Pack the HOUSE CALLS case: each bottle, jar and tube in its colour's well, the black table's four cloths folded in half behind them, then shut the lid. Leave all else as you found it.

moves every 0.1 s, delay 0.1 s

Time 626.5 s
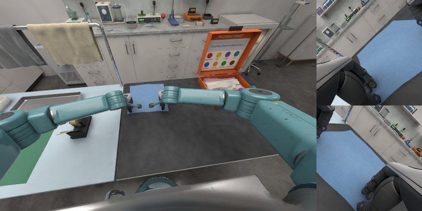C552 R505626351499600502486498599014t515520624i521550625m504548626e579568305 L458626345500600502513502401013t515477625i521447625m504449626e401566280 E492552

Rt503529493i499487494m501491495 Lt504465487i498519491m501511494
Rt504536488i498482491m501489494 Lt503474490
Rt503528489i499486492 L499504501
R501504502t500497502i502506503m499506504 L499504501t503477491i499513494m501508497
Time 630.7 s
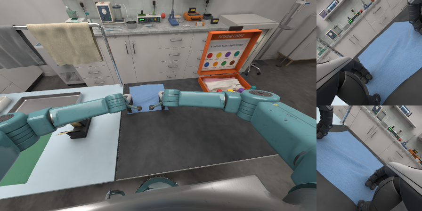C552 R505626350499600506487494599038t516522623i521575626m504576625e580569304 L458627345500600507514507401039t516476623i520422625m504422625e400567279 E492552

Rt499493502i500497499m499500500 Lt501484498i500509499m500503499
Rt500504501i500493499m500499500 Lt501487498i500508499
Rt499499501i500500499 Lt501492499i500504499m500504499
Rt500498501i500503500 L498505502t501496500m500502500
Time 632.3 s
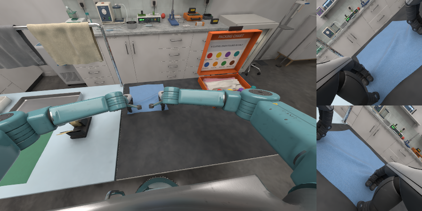C552 R505626350499600502486498599039t516521624i521574625m504575625e579568305 L458627344500600502513502401028t515470624i521427625m504427625e400566279 E492552

R501505499498500499500 L499505500498499500500
R501506499498500500500
Rt498491501 Lt500501500
hold
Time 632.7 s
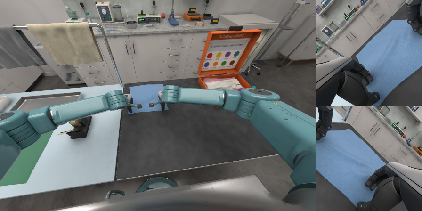C552 R505627350500600500487500599039t515520624i521574625m504575625e579568305 L458627344500600500514500401029t515471624i521427625m504427625e401566280 E492552

L499505499499500500500
hold
Rm499500501
hold
Rt499502500i500496500m500496500 Lt500495499i500503500m500501500
Rt500504500m500495500 Lt501485496i500510498m500505499
Rt500505500i500496500 L499505499500500500500t503475491i500516496m500509498
Rt500504499i500499500m500498500 Lt503475490i499518495m500510498
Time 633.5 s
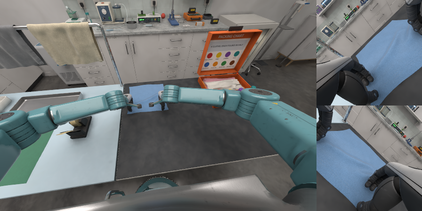C552 R505626350499600500486500599037t515520625i521571625m504574625e579568305 L458627344500600501513501401017t516462622i521431624m504429624e401566280 E492552

Rt501517496i500491498m500493498 L500505498t502484493i499512497m500509498
Rt502528492i500485496m500489497 L500505499t500495499i500506499
R501505498t503527491i500484495m500488497 Lt499500501i500504499m500502500
Rt501515495i500491497m500490498 Lt499503502i500502500m500500501
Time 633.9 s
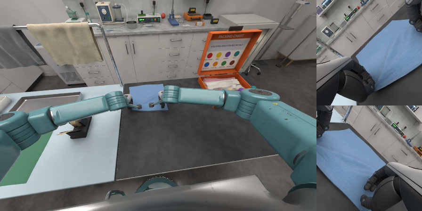C552 R505627350500600500486500599009t516540620i521559622m504569624e579568305 L458627344500600501513501401000t517449618i521441623m504438622e401566279 E492552

Rt498481506i500512504m500501502 Lt499506504i500499501m500499502
R500500500500500500500i500512504m500505503 L500500500500500500500t499508504i500498501m500498502
Lt499506503m500499501
Rt500491502i500507502m501505503 Lt499503501i500500501
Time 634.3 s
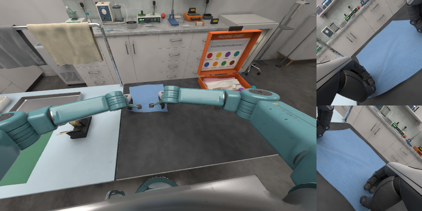C552 R505627350500600500486500599020t515531623i521565625m504566625e579568305 L458627344500600502513501401001t517454621i521439624m504437624e401566279 E492552

Rt500493501i500505501m501505502 Li500501500
hold
Rm500504502
Rt500491500i500508500m500510501 Lt499503501i500499500m500499500
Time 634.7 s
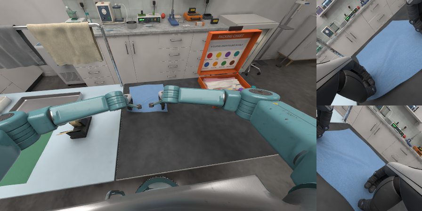C552 R505626350500600500487500599027t515526624i521568625m505567625e579568305 L458627344500600501513501401002t516455621i521440624m504437624e401566279 E492552

R500502501t500489500i500511500m500513501 L500500500t499513503i500493501m500494501
R500501501t500489500i500510500m500513501 L500499501499500500500t499522503i501488501m500490501
R500499501m500511501 L499497502t499522502i501488501m500490501
R499498500t500500501i500499500 L500496502499500500500t500517501i500491501m500493501
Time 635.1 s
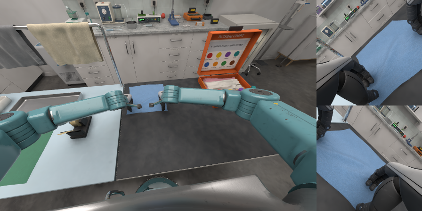C552 R505626350500600500487500599047t515515624i521579625m505576625e579568305 L458626344500600501513501401024t515470624i521431625m504430625e401566279 E492552

R499497500t500507500i500497500m500498500 L500496501499500500500t500509500i500497500
R498497499t501516498i500491499m500491498 L500497501t500503500i500499500m500499500
R499498499499500500500t500503500i500497500m500494499 L499498502
R499499499t500508499i500494499 Lt500499500
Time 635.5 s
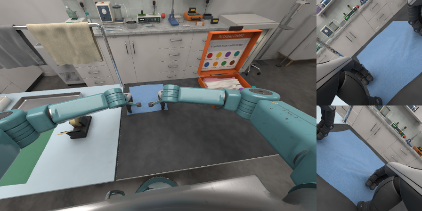C552 R505625349500600499486501599035t516524624i521573625m505574625e579567305 L458625345500600500513500401041t515482624i521426625m504425625e401565280 E492552

Rt500495501i500502501
Rt500496500i500502500
hold
hold
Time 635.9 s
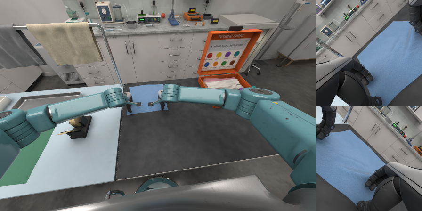C552 R505625349500600499486501599038t515521624i521574625m505574625e579567305 L458625345500600500513500401040t515481624i521426625m504426625e401565280 E492552

hold
hold
L501500500
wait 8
R500500502 L500501499
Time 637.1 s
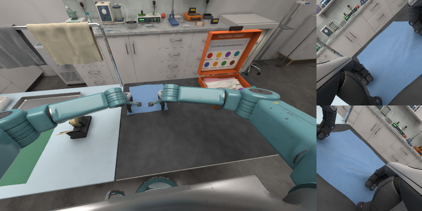C552 R505625349500600499486501599040t515519624i521575625m505574625e579567305 L458625345500600500513500401040t515481624i521426625m504426625e401565280 E492552

R500500504
R499500506 L499501499499500500500
R499500506 L499500499
R499500505500500499500 L499501499
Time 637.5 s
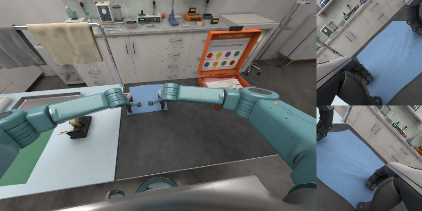C552 R505625351500600498487501599040t515519624i521575625m505574625e578567305 L458625345500600499513499401040t515481624i521426625m504426625e401565280 E492552

R500501503 L500502499
R500502501 L500503499
R500503501 L500503500
R500502500
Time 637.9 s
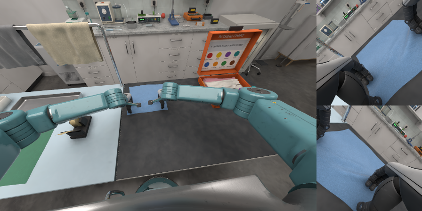C552 R505626352501600498486502599040t515519624i521575625m505574625e577567305 L458626344500600499513499401040t515481624i521426625m504426625e401565280 E492552

L500501500
L500500500500499501500
hold
L501500500500500500500
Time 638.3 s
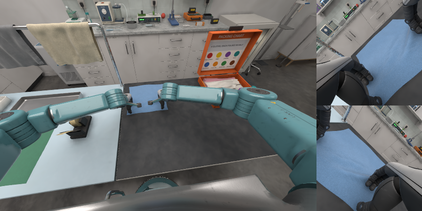C552 R505626352501600499486502599040t515519624i521575625m505574625e577567305 L458626344500600499514499401040t515481624i521426625m504426625e401566280 E492552

hold
hold
hold
R500499500
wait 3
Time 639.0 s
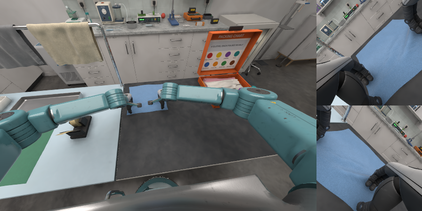C552 R505626352501600499487502599040t515519624i521575625m505574625e577567305 L458626344500600499514499401040t515481624i521426625m504426625e401566280 E492552

R500501500 L499501500
R500503500 L500503500
R500505500 L500505500
R500506500 L500506500
R500506500
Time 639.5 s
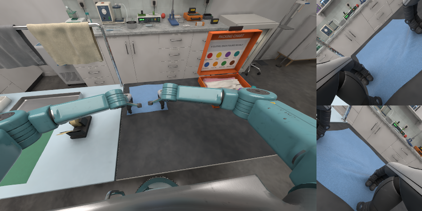C552 R505627352501600499487501599040t515519624i521574625m504574625e577568305 L458627345500600499514499401040t515481624i521426625m504426625e401566280 E492552

R500506499 L500506499
Ri500500501m499501501
Li500499501m500499501
Rt500501501m500502501 Lt500499500
Rm500502501
hold
Ri501501500
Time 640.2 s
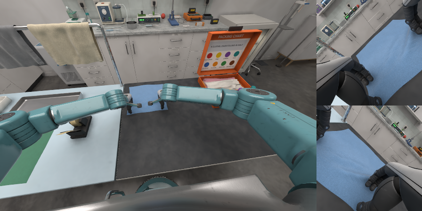C552 R504626353500600499487501599039t515519625i521574626m504574625e577568306 L458626345500600500514500401040t515481624i521426626m504426625e401566280 E492552

R501507500t501500500
Ri501491500m500491500
hold
Ri500491500m500490500 Lt501498500i500498500m500499501
Ri500490499
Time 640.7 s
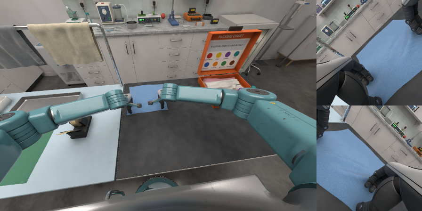C552 R504626353500600500487500599036t515518625i521571626m504567626e577568305 L458626345500600500514500401040t515481624i521426626m504426625e401566280 E492552

Ri500489499
Li501498500
Ri500489498m500499500
R500508496
hold
Li500498500m500498501
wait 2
Ri500489498
L500507499500500500500
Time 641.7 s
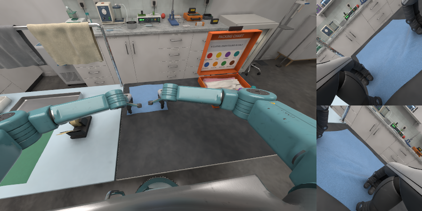C552 R505626354500600501487499599031t516519625i522568627m504562625e577568305 L458626345500600500514500401041t515481624i521425625m504426625e401566280 E492552

hold
Lt501497500i500500501
Ri499490498 Li500501500
hold
Ri499489498
Li499501500m501498500
hold
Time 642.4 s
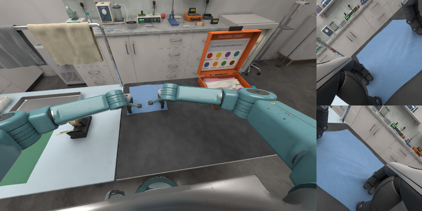C552 R504626354500600501487499599030t516519625i522566628m504562625e577568305 L458627345500600500514500401041t515481624i521425625m504426625e401566280 E492552

Lt502487500
hold
L499506500
Ri500489498 Lt504480498
Lt504484498
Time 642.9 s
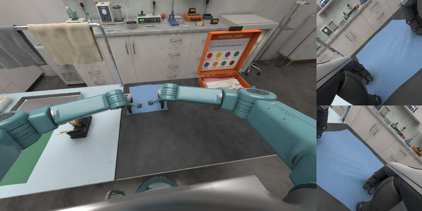C552 R504626354500600501487499599030t516519625i522566627m504562625e577568306 L458626344500600499514499401038t514478626i520425625m505424625e401566280 E492552

Lt504483497
Lt504481496
Lt504484496
Ri499489498 Lt504484496
Lt503491498
